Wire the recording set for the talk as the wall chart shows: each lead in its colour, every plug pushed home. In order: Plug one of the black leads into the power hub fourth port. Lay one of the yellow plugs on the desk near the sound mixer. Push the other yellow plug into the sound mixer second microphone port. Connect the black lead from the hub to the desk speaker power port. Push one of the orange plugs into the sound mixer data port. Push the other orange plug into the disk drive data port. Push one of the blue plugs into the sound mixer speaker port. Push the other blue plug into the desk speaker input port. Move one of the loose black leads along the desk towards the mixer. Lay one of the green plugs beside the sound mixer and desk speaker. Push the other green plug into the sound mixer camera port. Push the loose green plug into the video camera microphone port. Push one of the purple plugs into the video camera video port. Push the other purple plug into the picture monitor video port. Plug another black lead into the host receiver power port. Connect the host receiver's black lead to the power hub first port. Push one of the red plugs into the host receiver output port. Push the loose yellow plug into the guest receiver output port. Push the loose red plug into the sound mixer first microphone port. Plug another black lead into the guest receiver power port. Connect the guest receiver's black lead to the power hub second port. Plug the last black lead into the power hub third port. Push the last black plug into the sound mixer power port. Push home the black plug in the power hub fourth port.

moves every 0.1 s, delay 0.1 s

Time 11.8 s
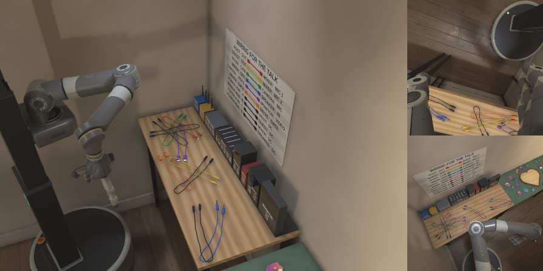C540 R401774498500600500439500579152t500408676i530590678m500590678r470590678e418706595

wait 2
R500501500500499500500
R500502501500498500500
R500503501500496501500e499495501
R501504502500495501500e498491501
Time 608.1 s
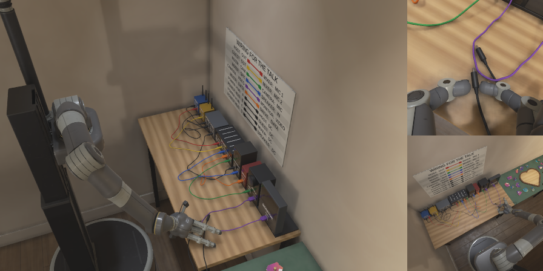C540 R492843504555569547573488433013t500481658i530625657m500517660r470625657e404710469

hold
Rt500504500m500496500
Rm500495500
Rt500504500m500495500
Rt500504500m500495500
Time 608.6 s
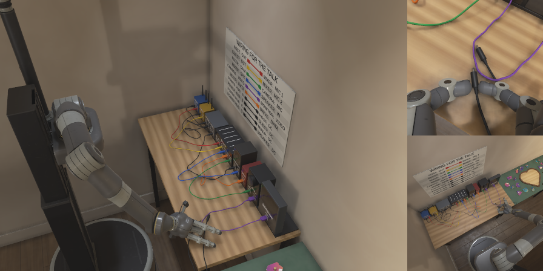C540 R492843504555569547573488433006t500484658i530625657m500513660r470625657e404710469

Rt500501499i500499501m500495497r500499501
Rt500507495i500494505m500486491r500494505
Rt500513491i500493506m500477484r500493506
Rt500515490i500492506m500476483r500493506
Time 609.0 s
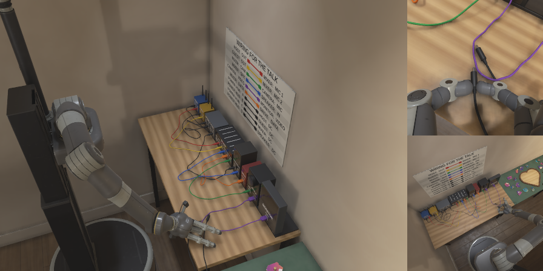C540 R492843504555569547573488433005t500484658i530623658m500512660r470624658e404710469

Rt500517490i500492506m500475483r500492506
Rt500517489i500492506r500492506
Ri500492505r500492506
Ri500492505m500474483r500492506
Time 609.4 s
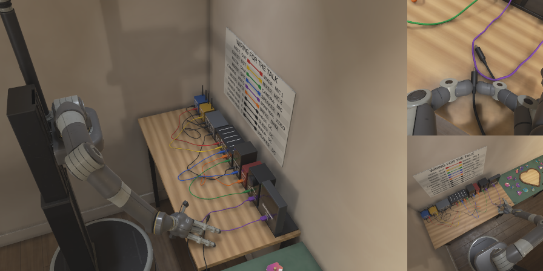C540 R492843504556569546573487433004t500484658i530613666m500512660r470620661e403710469

Ri500492505
R499501499i500492505
R495493494501498501500i500492505r500492506
R491482487501496501500
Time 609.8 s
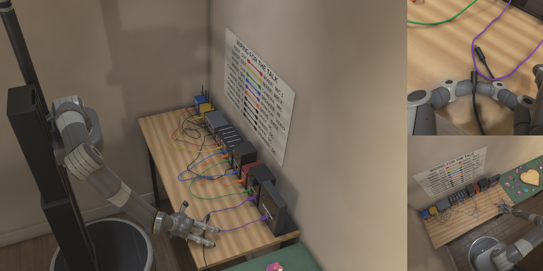C540 R492843504556569546573486433004t500484658i530603672m500511660r470619662e403710469

R491469480502495501500i500496502r500492505
R492459476501494501500r500492505
R492453474500493501500r500492505
R492450475501493501500i500499500r500492505
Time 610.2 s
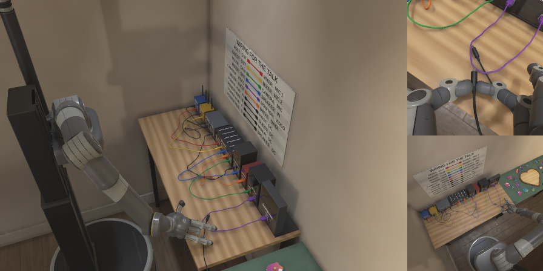C540 R488828494551569551578487439004t500484658i530597676m500511661r470607670e403693473

R493448476501492501500i500499500r500492505
R493447479500490502500i500498500r500493504
R492446486499488502500
R491446497499485502500
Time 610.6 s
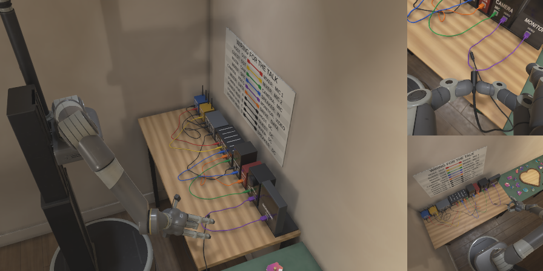C540 R485808485544570556584488448004t500484658i530595676m500511661r470599675e402681478

R490455513499483502500
R490466526499483502500
R492477529500486501500
R494484523500489501500
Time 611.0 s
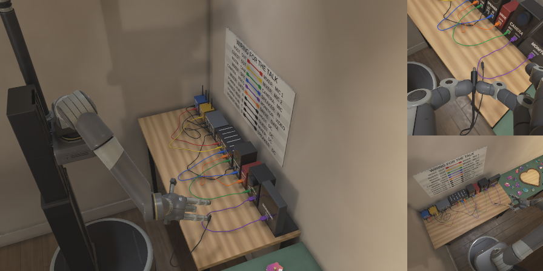C540 R480788490529573562594489469004t500484658i530594676m500511661r470597676e402668486

R496492513
R499497505501498500500
Rt500516489i500499501m500477484r500499500
Rt500513491i500497502m500482488r500498501
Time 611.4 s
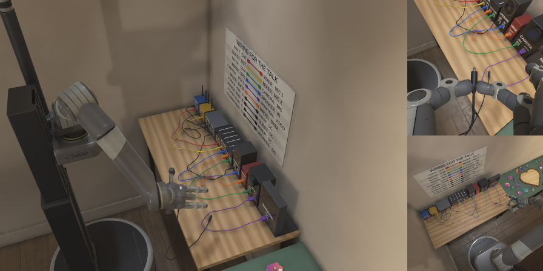C540 R478784496523573565597489478004t500484658i530594676m500511661r470597676e402665489

Rt500510494i500495502m500487492r500496501
Rt500509494i500498501m500488493r500497501
Ri500501500
Ri500503499
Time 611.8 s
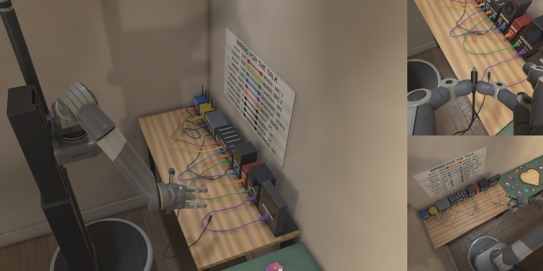C540 R478784496522573565597490478004t500484658i530591678m500511661r470593677e402665489

hold
Rr500501499
hold
hold
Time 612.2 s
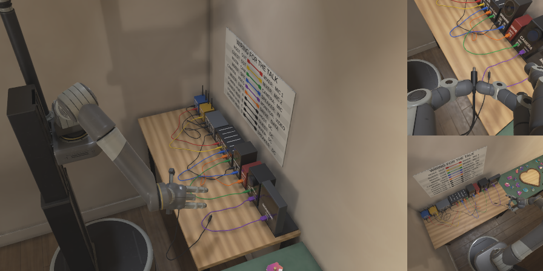C540 R478784496522573565597490478004t500484658i530594677m500511661r470593677e402665489

hold
hold
R497500513500497500500
R494500527499494500500
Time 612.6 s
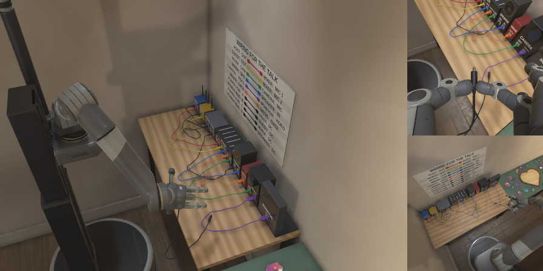C540 R478784496522573565597490478004t500484658i530594677m500511661r470594676e402665489

R491500541499491500500
R488500550499489500500
R486501556499488500500
R485503558499489501500t500510493i500501499m500486491r500501500
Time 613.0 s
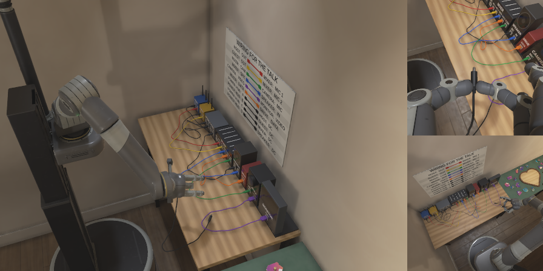C540 R474784513514573567599489491004t500484658i530594677m500511661r470594676e403660494

R485506559500490501500t500510494i500499500m500486492r500500501
R485508558500491500500i500500499m500487492
R484510557500492500500t500511493i500501500m500484491r500499500
R484511557500493500500t500513492m500482489
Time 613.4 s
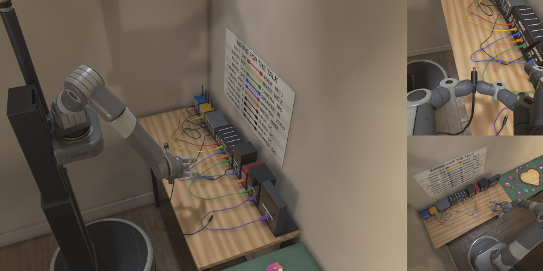C540 R467787539503574567599490506004t500484658i530593677m500511661r470595677e407656502

R483513557500494500500t500514490m500479486r500501499
R483514557500495500500t500516489m500477484
R483515556500495500500t500517488m500475482
R483515556501496500500
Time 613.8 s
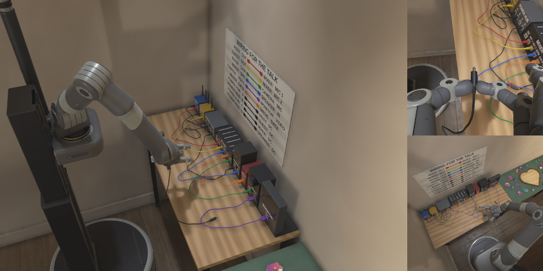C540 R458793568496574567598490517004t500484658i530595676m500511661r470594676e415657508

R483516556501497500500
R482516555
R482517555500499499500
R482517555501499499500
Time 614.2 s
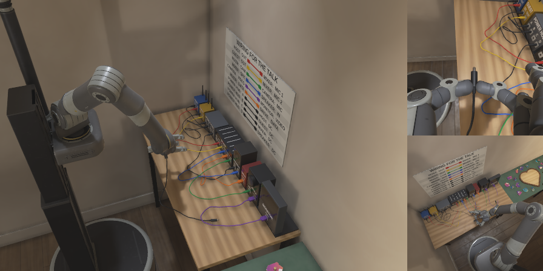C540 R451800590493573568597490521004t500484658i530595676m500511661r470595676e423662510

R482517555501500500500
R482517554
R483516553501502499500
R484515552
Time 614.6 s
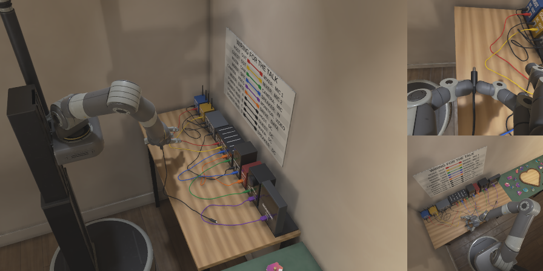C540 R443808614492573568597490522004t500484658i530595676m500511661r470595676e435677511

R484514550501503500500
R485514549502504500500
R486514547502504499500
R487513544502504499500e514567511
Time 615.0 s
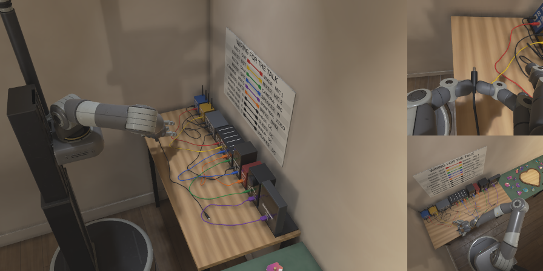C540 R435815637494572570598490519004t500484658i530595676m500511661r470595676e447704512

R489510537501504500500
R492507527501503500500e505541511
R496504514e500528503
Rt500516489i500499500m500477484r500499500e499511500
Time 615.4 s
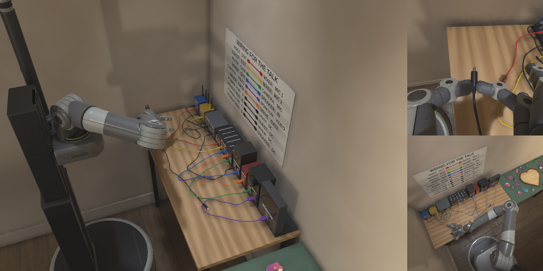C540 R430820653497571571599490514004t500484658i530595676m500511661r470595676e452726518

Rt500515490m500479486r500499501
Rt500511492i500496501m500484490r500496502
Rt500509494i500497501m500488493r500497501
Ri500499500r500499500
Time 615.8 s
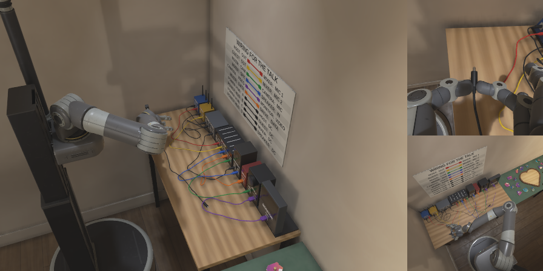C540 R430820654498570571599490513004t500484658i530593677m500511661r470593677e452728518

R500494495501499500500i500502500r500502499
R501485489502497500500
R501476482502495500500
R501471478503494501500t500510494i500501499m500486492r500502500
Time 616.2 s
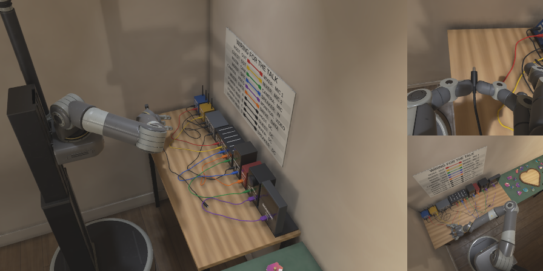C540 R430817652496569572598489515004t500484658i530594677m500512661r470593677e451724516

R501470477503493501500t500511493m500483490
R501469477503493501500t500513492m500481488r500501500
R502470479503493501500t500515490m500478486
R502471479504493502500t500516489m500476484
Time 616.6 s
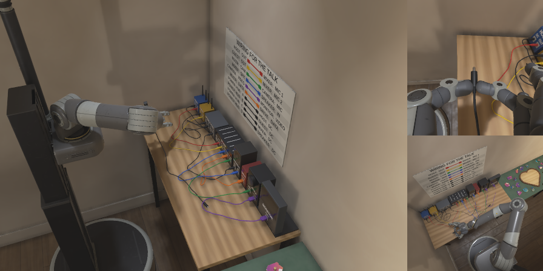C540 R430803642489566574596489524004t500484658i530594676m500512661r470595677e445697513

R502470479504493502500t500517488m500474482
R502469479503493501500
R503468479503493502500
R503466479504493502500e471459509
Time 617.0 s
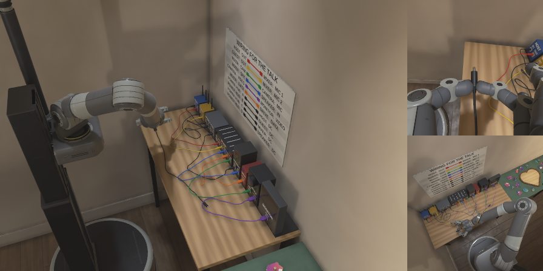C540 R431788631480562576593489534004t500485658i530594676m500512661r470595677e432667516

R503465478505493502500
R504463477505493503500
R504461477504492503500
R504460478504492503500
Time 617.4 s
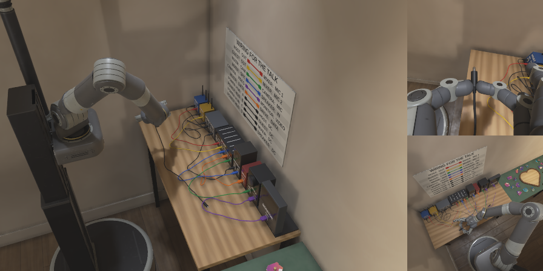C540 R432772621470556577590489543004t500485658i530594676m500512661r470595677e418653518

R503456484505492503500
R502451491506492504500
R499452510506494504500
R496458532505496503500
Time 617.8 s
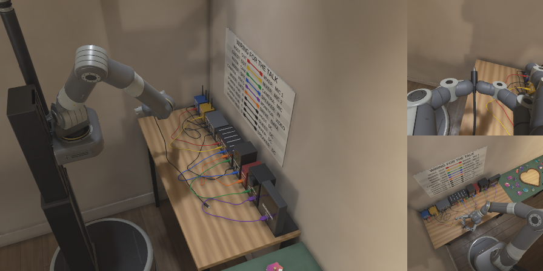C540 R433754615461551577586489551004t500485658i530594676m500512661r470595677e409646519

R492469548503499502500
R491480556502502502500
R490490559502504501500
R490497559501506500500
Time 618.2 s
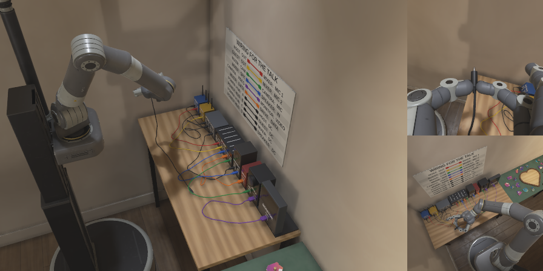C540 R429740637459547578585490551004t500485658i530594676m500512661r470595677e409641530

R490503557500507500500
R490507553499508499500
R492508542499507499500
R494506531500506499500
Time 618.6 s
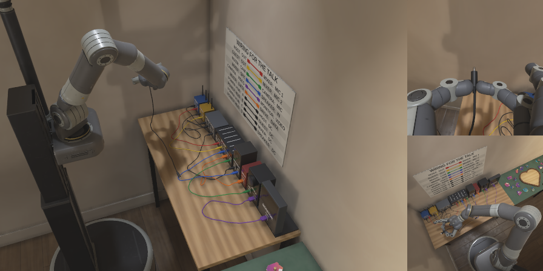C540 R425741659465547581589490545004t500485658i530594676m500512661r470595677e414642538

R497503518500504499500
R499501506500502499500
R500500501t500515490i500499501m500477485r500499500
Rt500512492i500496502m500482489r500497501
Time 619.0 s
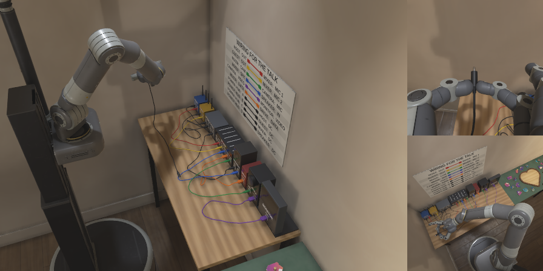C540 R423743668469548582591490540004t500485658i530594676m500512661r470595677e417644542

Rt500508494m500487492r500496501
Ri500498501m500488493r500498501
Ri500501500r500501500
Ri500502499r500502499
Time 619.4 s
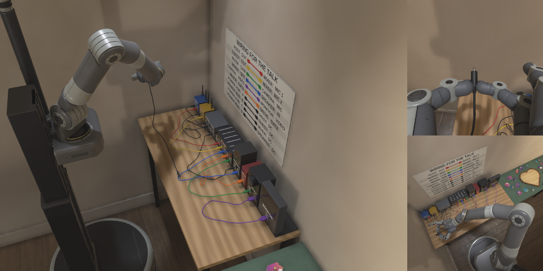C540 R423743668470548582591490540004t500484658i530591678m500512661r470592678e417644542

hold
hold
R496497512499500500500
R492494525498500499500
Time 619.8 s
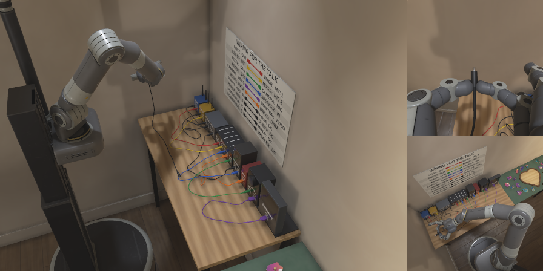C540 R423743668470548582591490540004t500484658i530593677m500512661r470593677e417644542

R488492538497501498500t500509494i500501499m500486491r500501500
R487495543496503498500
R493513531491507496500t500511493m500484490
R503533513486512495500t500512492i500501500m500481488
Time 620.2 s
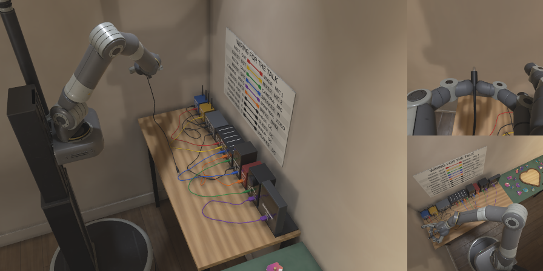C540 R419741682472552580592490539004t500484658i530594676m500512661r470594677e417642553

R510544495484514495500t500514491m500479486
R515547483485515495500t500515490m500476484
R517544479487514496500t500517488m500474481
R517540480490513497500
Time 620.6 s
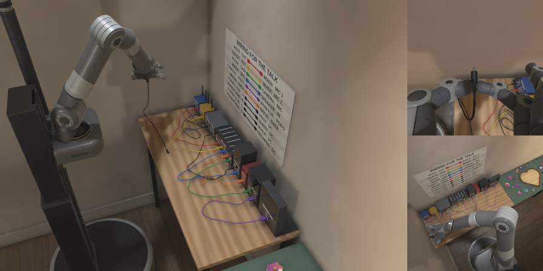C540 R424761682492572569597490521004t500484658i530595676m500512661r470594677e416642565

R514534484493511498500
R513529485495510499500
R513528486497511500500t500516489i500499500m500476483
R514529487498512500500m500475483
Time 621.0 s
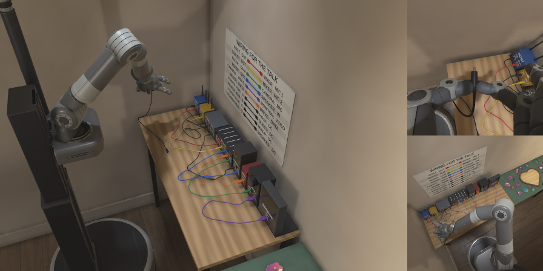C540 R430774675503578563599490507004t500484658i530595676m500512661r470594677e431654559

R517531486500513499500m500476483
R518533486501514499500m500475483e535555480
R520534486503516499500t500517488i500501500m500474481
R523536485503518499500
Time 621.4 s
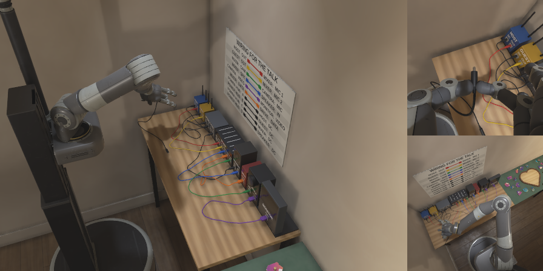C540 R437788669516578561599490488004t500484658i530594676m500512661r470594677e447675551

R528536486503521499500
R533536486502523499500e516553494
R539534488501526499500e512547503
R545531490500529499500e509537513
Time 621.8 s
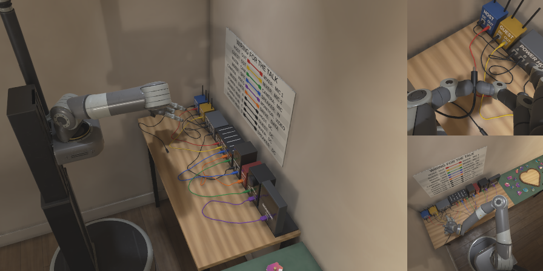C540 R452806662537575554588490453004t500484658i530595676m500512661r470594677e457704546

R548527493500530500500e506530521
R549525495499530500500e504526528
R549526498500530498500e503529533
R547527501502529496500e502533534
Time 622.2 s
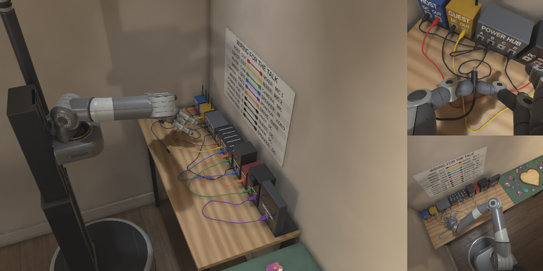C540 R471816659555575536563491423004t500484658i530595676m500512661r470594677e459714553

R543529504502524495500e499533533
R538530506502518494500e497531531
R530525507501511495500e496526524
R521517507
